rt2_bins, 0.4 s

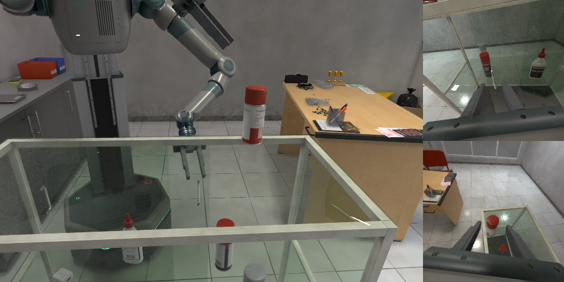R 713 266 1160, 44 56 -70, 79 -62 0, 70. L 593 229 690, 85 -18 -50, -21 -98 -1, 46. Camera 1392 -116 1233, -81 41 -42, 44 90 2

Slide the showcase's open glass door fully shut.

0 128 128 128 128 128 128 116 137 126 122 128 128 128 170
